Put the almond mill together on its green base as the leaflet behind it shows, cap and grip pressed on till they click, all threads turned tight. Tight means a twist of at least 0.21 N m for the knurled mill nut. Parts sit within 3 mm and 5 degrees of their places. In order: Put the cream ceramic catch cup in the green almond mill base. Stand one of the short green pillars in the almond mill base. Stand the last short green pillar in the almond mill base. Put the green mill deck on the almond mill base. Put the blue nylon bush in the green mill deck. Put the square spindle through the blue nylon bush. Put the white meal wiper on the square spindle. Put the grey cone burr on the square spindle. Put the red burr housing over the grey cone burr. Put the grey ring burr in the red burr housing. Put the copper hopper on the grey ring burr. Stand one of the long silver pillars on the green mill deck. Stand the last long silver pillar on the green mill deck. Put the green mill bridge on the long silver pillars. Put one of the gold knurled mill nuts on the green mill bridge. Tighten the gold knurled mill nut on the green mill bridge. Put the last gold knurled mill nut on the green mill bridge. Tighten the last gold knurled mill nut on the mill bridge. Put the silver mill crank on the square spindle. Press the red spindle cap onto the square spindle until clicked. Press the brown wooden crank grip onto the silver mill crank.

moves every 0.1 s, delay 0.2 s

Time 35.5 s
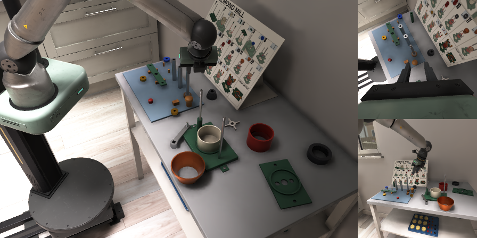C546 R509655466497586550600500505036e431565454

R494502557
R494507556
R495512554
R495519552
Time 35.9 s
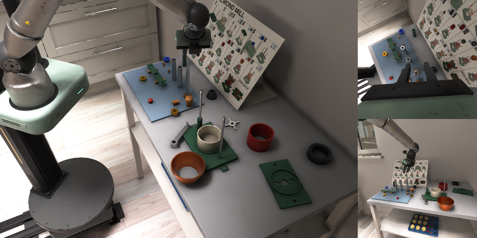C546 R506656492497586550600500505036e428563463

R495523552
R495525552
R495525551e506512527
R495526546e507513526
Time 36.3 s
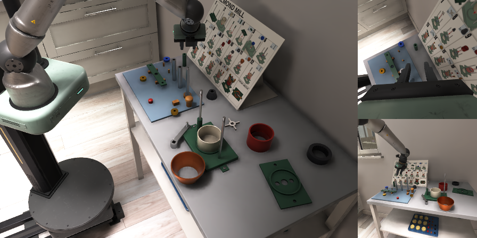C546 R504666515497586550600500505036e431567473

R495527540e508514520
R497525526e508513513
R498521514e507511507
R500514505e505507503
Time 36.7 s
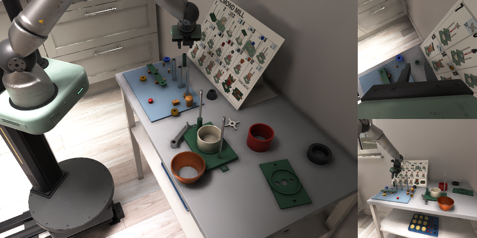C546 R502678532497586550600500505036e434573482

R500508501e503503501
R500503500e501501500
R500501500499500500500
hold
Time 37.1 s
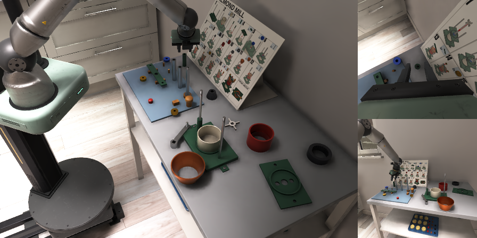C546 R502682534497586550600500505036e436575483

hold
hold
hold
R500505500
R500511499
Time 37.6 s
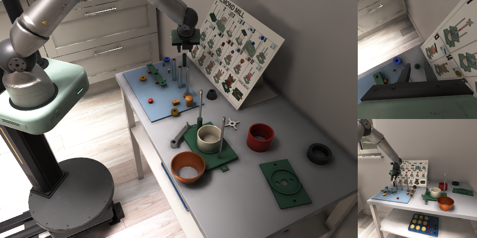C546 R502682534497587550600500505036e436575483

R500517500
R500520500
R499517500
R500509500
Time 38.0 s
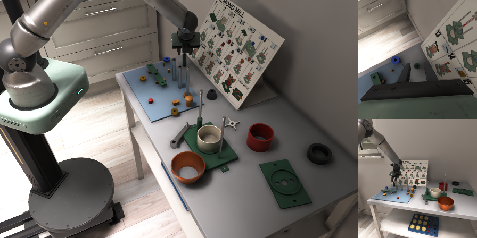C546 R502688534497587550600500505036e439579484

R500504500
hold
hold
R500499499500500500464
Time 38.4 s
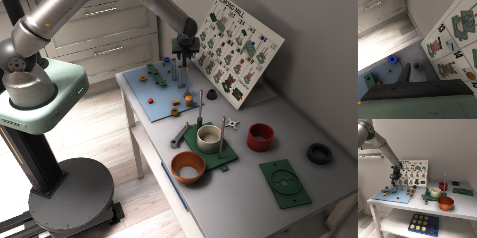C546 R502692534497587550600500505036e440580484

hold
R500500500
hold
hold
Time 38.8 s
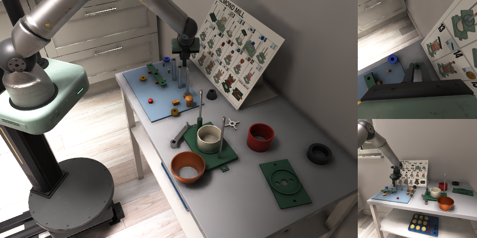C546 R502691534497587550600500505016e440580484

hold
R500496499
R501490497
R503482487500501500500
R505476475500502500500
R507473462501502500500
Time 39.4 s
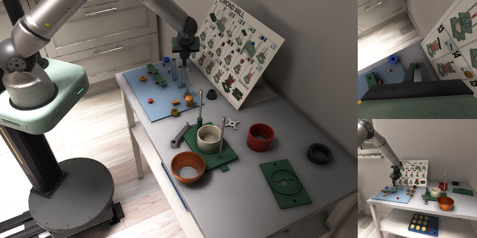C546 R502688533497587550600500505016e438577482

R509474452500502500500
R510475447500503500500
R510475447500503500500
R510476447500503501500
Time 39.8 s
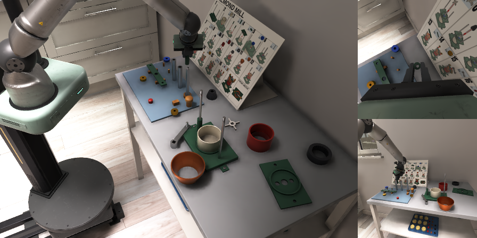C546 R506677514500587550600500501016e435570472

R510476446500503501500
R510476446500503500500
R510475446500503500500
R510475447500503500500
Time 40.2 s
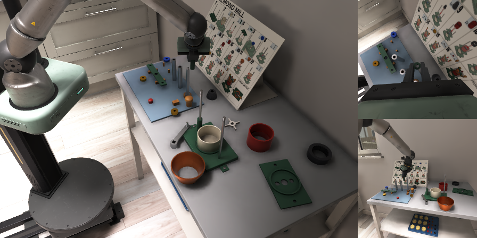C546 R510666490502587550600500496016e432566462

R511476447500503500500
R511476446499503500500
R510476446500503500500
R510476447500503500500
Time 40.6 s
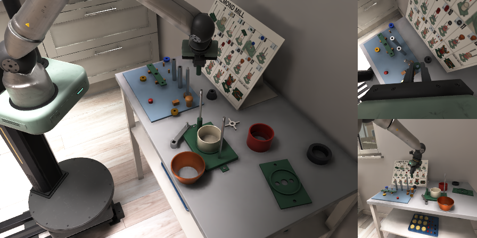C546 R515655466504587550600500491016e432566453

R510477446500503500500
R510477447500502500500
R511478446500503500500
R511483445500503500500
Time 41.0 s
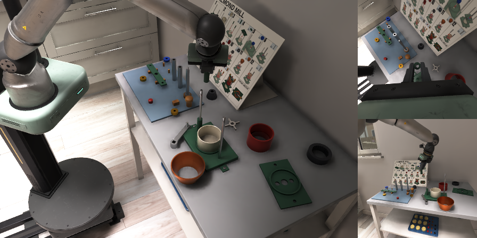C546 R519644442506587549599500487016e435570443

R511489444500503500500
R511496444500504500500
R510500447500503500500
R508504459500502499500
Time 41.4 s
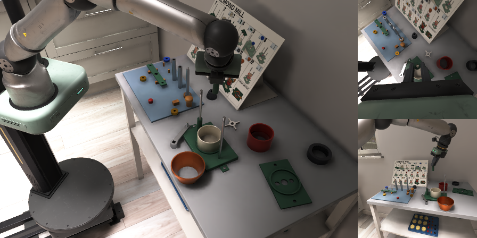C546 R524637417508587549598500483016e440581429

R506506473500502499500
R503505487
R501505496
hold
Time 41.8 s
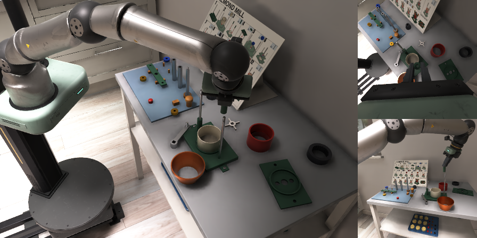C546 R527638401511587548598500479016e444592419

hold
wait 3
R500501500
R500502500
R500503500
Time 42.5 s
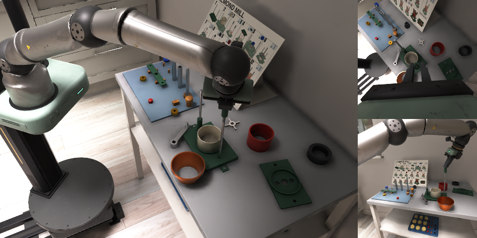C546 R527640401511587548598500479016e444592419

R500503500
R500504499
R500505499
R500505500
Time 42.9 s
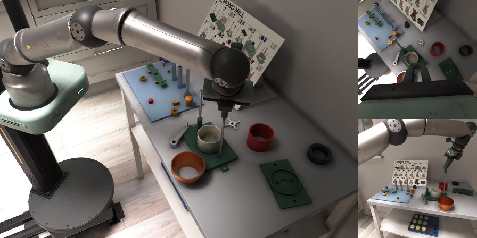C546 R527641401511587548598500479016e444592419

R500504500
R500501500500500499500
R500500500
hold
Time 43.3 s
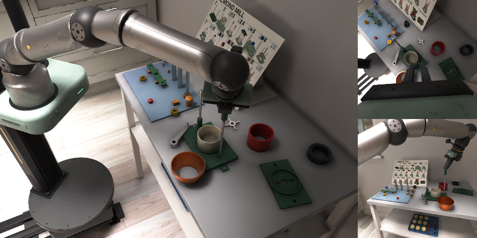C546 R527643401511587548598499479016e444592420

hold
R500508500
R500518500
R501528500
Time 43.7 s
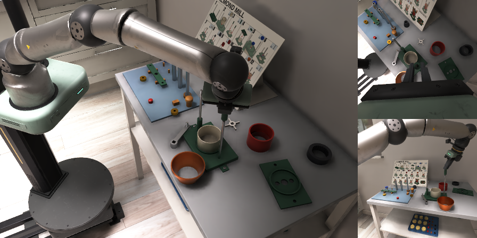C546 R527643401511587548598499479016e444592420

R500534500
R500537500e506508503
R500537500
R500538500
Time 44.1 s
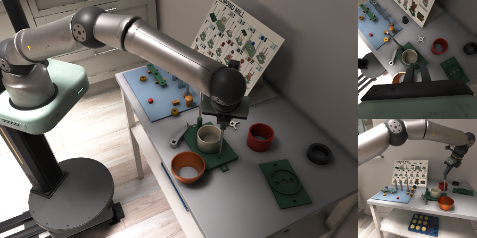C546 R527656401511587549598499479016e445594420

R500538500
R500537500
R500536500
R500532500
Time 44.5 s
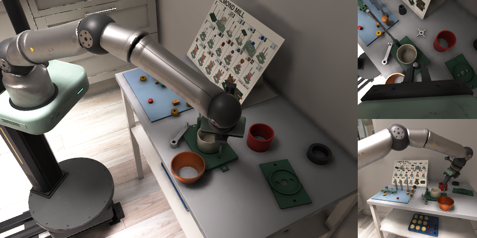C546 R527673401511587548598499479016e448600420

R500527500
R500517500
R500507500
R500502500
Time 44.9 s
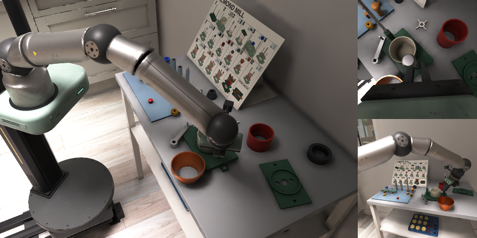C546 R527687401511587549598499479016e450605419

hold
hold
R500501500500500500511
hold
hold
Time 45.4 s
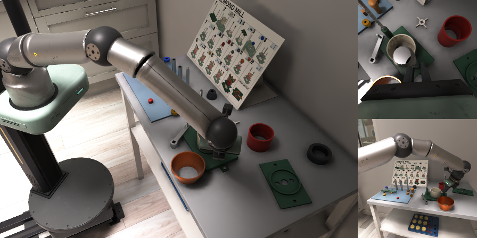C546 R527687401511587548598499479021e450605419

hold
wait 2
R500494500
R500487500
R500473500
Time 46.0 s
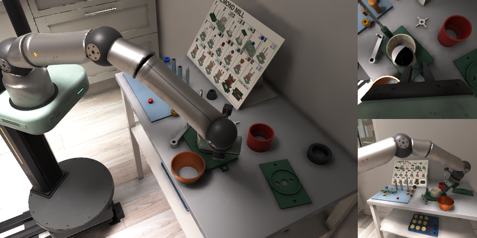C546 R527687401511587549598499479027e449605419

R500459500500500500540
R500447500500500500540
R500442500500500501540
R500441500501501501540
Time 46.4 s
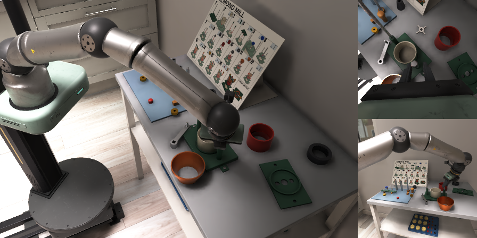C546 R527670401512587548598498479060e447597420

R503444499501502500537
R510455496504507499500
R520467493507514498500
R531483488510521496500
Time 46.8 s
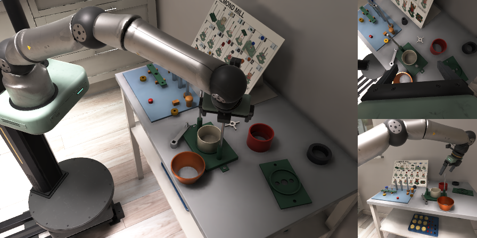C546 R529645400514586550596499474106e444594419

R540494485512527494500
R544499483512530493500
R545502482512530491500
R542511483510528490500
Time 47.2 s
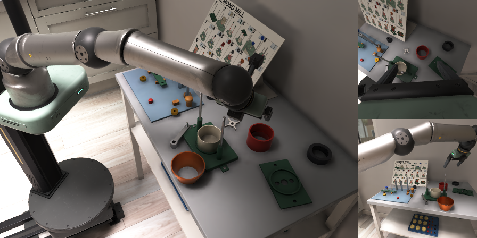C546 R545640394540575552580499440106e446605412

R537524482508525491500
R531538485506521492500
R526551486504519492500e505506504
R524557488503518492500
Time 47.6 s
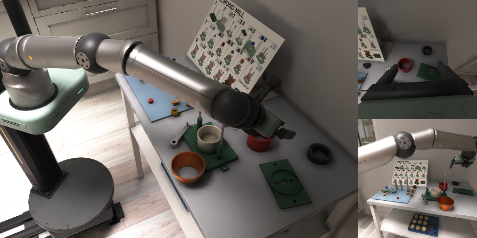C546 R561649387566562542553500415106e446606411

R523557488503517493500
R522557487503516493500
R521554488502516493500
R516546491501513495500
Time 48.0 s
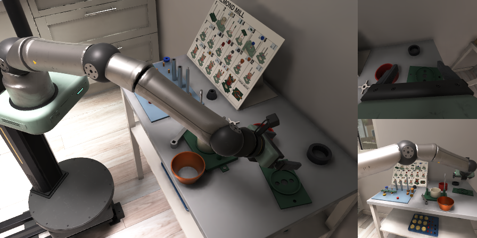C546 R572673382581552526530500405106e449617411

R510536494500508497500
R504522496500504498500
R501511498500502499500
R500505499
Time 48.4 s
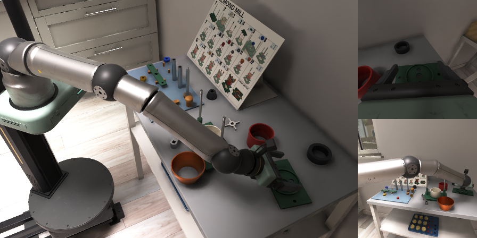C546 R577688379587547516518500402106e451629410

hold
hold
hold
hold
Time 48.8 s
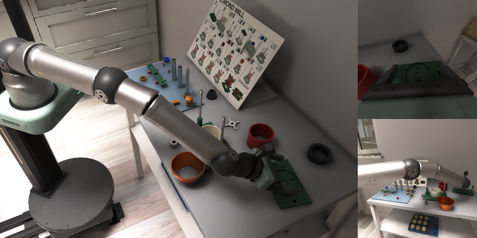C546 R577690379587547515517500401106e451630410

R500504500
R500509501
R500515501
R500517500
R500514499
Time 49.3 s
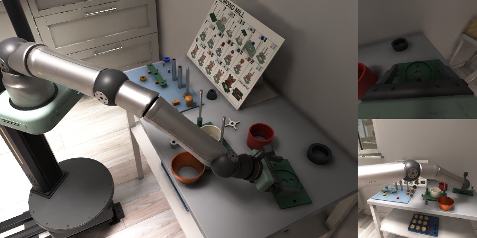C546 R577693379587547515517500401106e451633410

R500508500
R500503500
hold
hold
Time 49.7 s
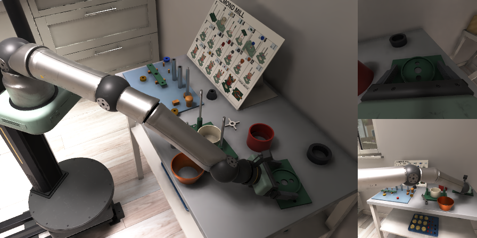C546 R577697379587547515517500401106e451637410

R500500500500500500460
R500500500500500499460
R500500500500500500460
R500500500500500500490
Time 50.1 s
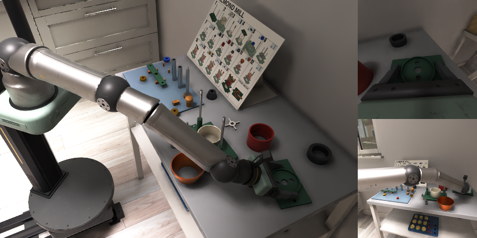C546 R577697379587546515517500401091e451637410

R500500500500500500490
R500500500500500500490
hold
hold
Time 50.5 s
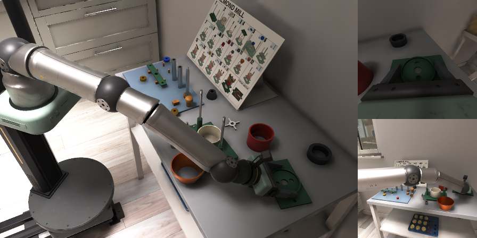C546 R577697379587546515517500401091e451637410

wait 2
R499496501
R497490502
R494478503
R489469507500499500500
R485461511500498500500e491445501
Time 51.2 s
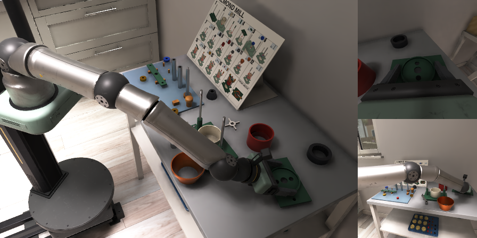C546 R575693380587546515517500401091e450629409

R483457512500497500500
R482456512500497500500
R482456512500497500500
R482456513500497500500
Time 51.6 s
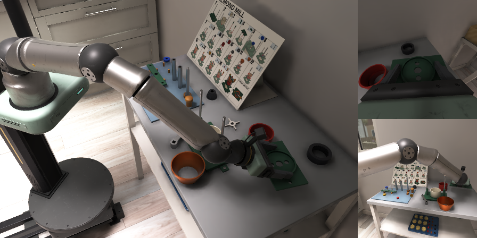C546 R568675385587546518520500402091e445606409

R482456513500497500500
R482456512500497500500
R481457512
R478464514501497500500
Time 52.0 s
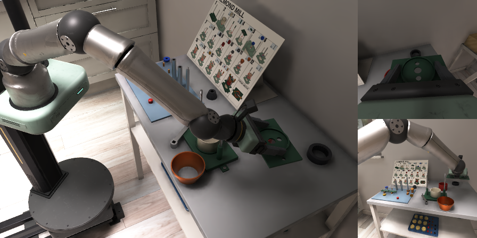C546 R560656390586546521524500403091e437587413

R474471518501496500500
R469483522500495500500
R464492526500495500500
R461498526500495500500e477475510
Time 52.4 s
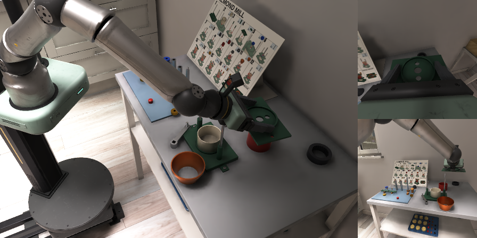C546 R548644398585546525529500404091e427573417

R460499527500494500500
R461500527500494500500
R463501524501495500500
R472503519501496500500
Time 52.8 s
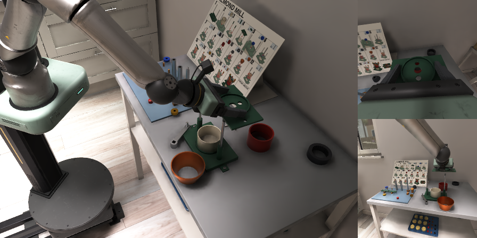C546 R531643410583546532536499407091e416562421

R482504513500497500500
R492505506
R497504502
R500503500
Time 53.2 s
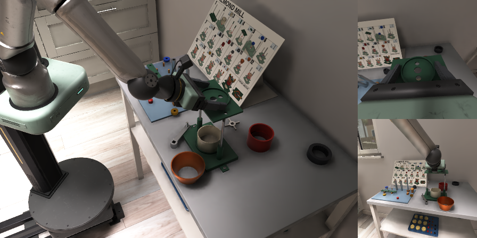C546 R522645416581546535540500408091e411558423

R500501500
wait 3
R500500500
R500501500
R500502500
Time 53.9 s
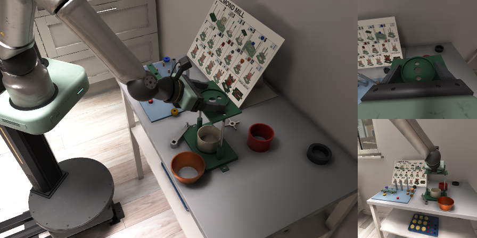C546 R522646416581546535540500408091e412559423

R500502500
R500503500
R500505500
R500504500
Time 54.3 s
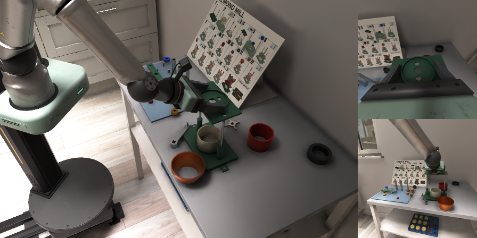C546 R522647416581546535540500408091e412559422

R499503499
hold
R500500500
hold
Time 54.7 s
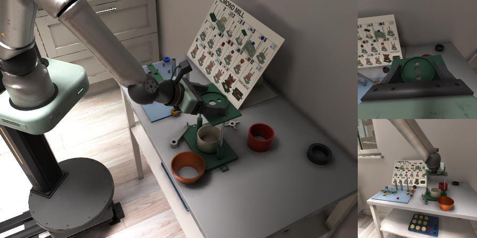C546 R522649416581546535540500408091e413560421

hold
R500506500
R500514500
R500523500
